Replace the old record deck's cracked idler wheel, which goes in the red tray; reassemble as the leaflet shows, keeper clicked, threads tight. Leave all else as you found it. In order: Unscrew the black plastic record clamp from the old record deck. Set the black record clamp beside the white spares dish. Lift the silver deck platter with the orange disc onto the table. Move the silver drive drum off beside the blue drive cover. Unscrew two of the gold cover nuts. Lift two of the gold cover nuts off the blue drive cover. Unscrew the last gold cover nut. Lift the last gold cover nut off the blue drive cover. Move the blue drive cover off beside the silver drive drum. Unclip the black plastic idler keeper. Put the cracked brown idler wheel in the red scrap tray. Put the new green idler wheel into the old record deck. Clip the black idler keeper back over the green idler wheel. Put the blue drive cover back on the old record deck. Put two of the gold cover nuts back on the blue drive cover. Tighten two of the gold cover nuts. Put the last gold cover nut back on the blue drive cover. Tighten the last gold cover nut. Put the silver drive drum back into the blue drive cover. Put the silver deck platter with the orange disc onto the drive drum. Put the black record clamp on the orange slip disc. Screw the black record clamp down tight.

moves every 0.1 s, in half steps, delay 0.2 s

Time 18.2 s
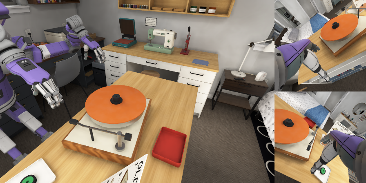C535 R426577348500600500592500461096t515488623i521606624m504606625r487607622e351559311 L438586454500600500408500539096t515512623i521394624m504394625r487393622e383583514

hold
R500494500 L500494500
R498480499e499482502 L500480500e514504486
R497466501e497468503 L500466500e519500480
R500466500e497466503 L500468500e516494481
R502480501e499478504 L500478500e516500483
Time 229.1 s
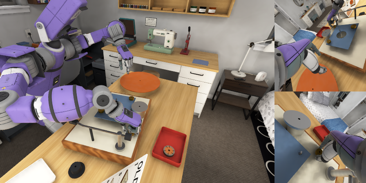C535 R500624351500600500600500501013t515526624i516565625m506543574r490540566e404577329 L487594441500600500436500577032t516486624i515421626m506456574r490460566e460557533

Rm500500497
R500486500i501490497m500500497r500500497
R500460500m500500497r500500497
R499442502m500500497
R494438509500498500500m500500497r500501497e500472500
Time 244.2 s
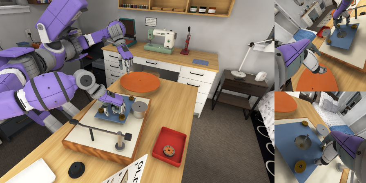C535 R483615368500600500598500518032t515514624i515579625m506544574r490540566e395574326 L487593441500600500435500576032t516486624i515421626m506456574r490460566e460557533

R496500466i499498500
R486500466
R473500470i499494500
R452500485i500492500
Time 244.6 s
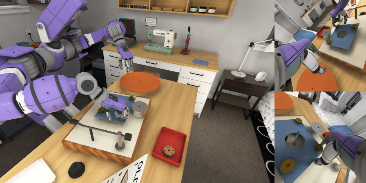C535 R484615361500600500598500518035t515514624i515585625m506544574r490540566e392575325 L487594441500600500435500576032t516486624i515421626m506456574r490460566e460558533

R439498506
R462498547i501496500
R498500575i500501500
R537502552i500502500e556492512
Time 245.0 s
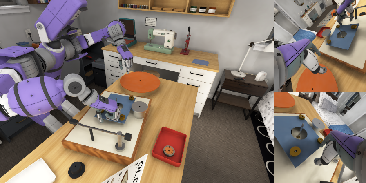C535 R474615363500600500598500517032t515514624i515577625m506544574r490540566e385575323 L486594441500600500435500576032t516486624i515421626m506456574r490460566e460558533

R557500508
R547498480
R528500468
R510502465
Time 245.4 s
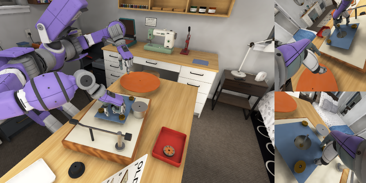C535 R483615368500600500598500518032t515514624i515579625m506544574r490540566e395574326 L487594441500600500435500576032t516486624i515421626m506456574r490460566e460558533

R498502462
R486500466
R473500472i500494500
R453500488
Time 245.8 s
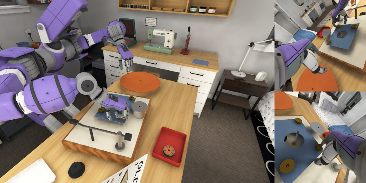C535 R484615361500600500598500518034t515514624i514583625m506544574r490540566e392575325 L487594441500600500435500576032t516486624i515421626m506456574r490460566e460558533

R441500506i501494500
R462500547
R496500574i501500500
R537502554i500502500e554490511
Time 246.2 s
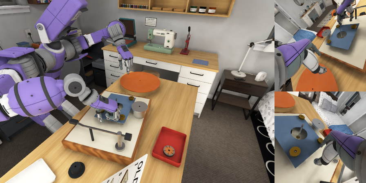C535 R474615363500600500598500517032t515514624i515577625m506544574r490540566e385575323 L486594441500600500435500576032t516486624i515421626m506456574r490460566e460558533

R557500508
R548498478
R526500467
R510500465
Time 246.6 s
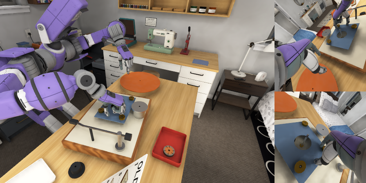C535 R483615368499600500598501518032t515514624i515579625m506544574r490540566e395574326 L487594441500600500435500576032t516486624i515421626m506456574r490460566e460558533

R497500464
R485502468
R473502472i500494500
R453500488i500493500
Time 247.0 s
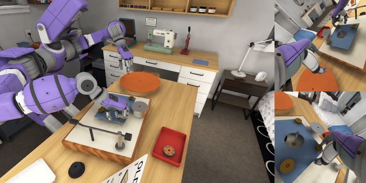C535 R484615361500600500598500518035t515514624i514584625m506544574r490540566e392575325 L487594441500600500435500576032t516486624i515421626m506456574r490460566e460558533

R441500506i501492500
R462500547
R496500574i501500500
R535500553i500503500e552490510
